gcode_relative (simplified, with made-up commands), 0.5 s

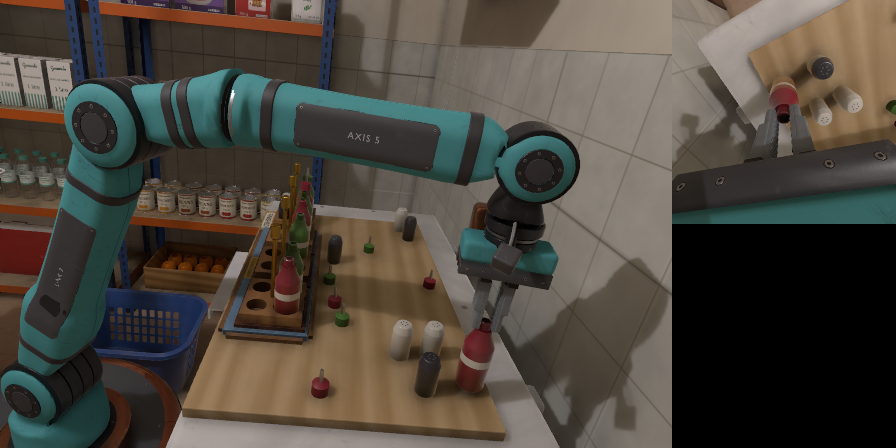R 824 -164 142, 0 1 -100, -99 17 0, 15. Camera 603 -657 472, 0 92 -39, 99 4 9

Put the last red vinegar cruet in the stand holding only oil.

G91 G1 X-59.0 Y49.0 Z69.2 A-0.2 B-0.1 C4.8 S8.0
